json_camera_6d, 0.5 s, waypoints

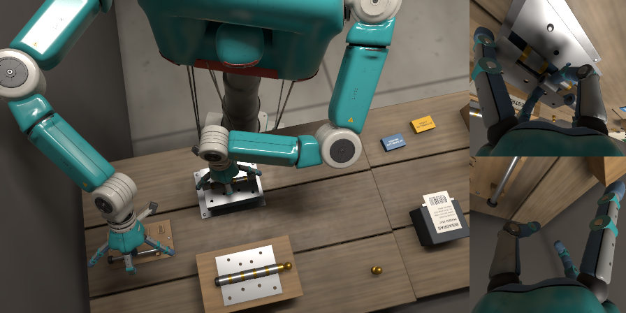R -243 250 854, 1 81 59, 18 57 -80, 35, tips 0 -24 123, 92 0 112, 0 24 123, -96 0 109. L -17 71 1019, 15 47 87, -18 -85 49, 18, tips 0 16 111, 89 0 114, 0 -15 112, -89 0 114. Base. Camera 1943, 0 -32 -95
{"right": {"position": [-0.243, 0.250, 0.854], "rotation": [0.983, -0.117, 0.139, 0.181, 0.575, -0.798], "gripper": 0.035, "thumb": [0.000, -0.024, 0.123], "index": [0.092, 0.000, 0.112], "middle": [0.000, 0.024, 0.123], "ring": [-0.096, 0.000, 0.109]}, "left": {"position": [-0.017, 0.071, 1.019], "rotation": [-0.973, 0.229, 0.040, -0.180, -0.851, 0.493], "gripper": 0.018, "thumb": [0.000, 0.016, 0.111], "index": [0.089, 0.000, 0.114], "middle": [0.000, -0.015, 0.112], "ring": [-0.089, 0.000, 0.114]}, "base": [0.000, 0.000, 0.000]}

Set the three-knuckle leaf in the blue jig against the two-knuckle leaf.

{"right": {"position": [-0.243, 0.250, 0.854], "rotation": [0.983, -0.116, 0.139, 0.181, 0.575, -0.798], "gripper": 0.036, "thumb": [0.000, -0.024, 0.123], "index": [0.095, 0.000, 0.109], "middle": [0.000, 0.024, 0.123], "ring": [-0.095, 0.000, 0.109]}, "left": {"position": [-0.021, 0.073, 1.021], "rotation": [-0.973, 0.229, 0.038, -0.181, -0.849, 0.496], "gripper": 0.002, "thumb": [0.000, 0.003, 0.103], "index": [0.083, 0.000, 0.118], "middle": [0.000, 0.009, 0.085], "ring": [-0.083, 0.000, 0.118]}, "base": [0.000, 0.000, 0.000]}
